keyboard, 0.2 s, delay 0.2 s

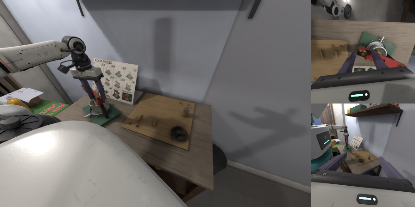R 424 141 -62, -55 19 81, 83 6 55, 128. L -321 356 459, 0 100 0, -98 0 19, 62. Base. Head 43 41. Camera 551, 0 66 75, 100 0 0

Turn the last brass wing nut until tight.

L> q14
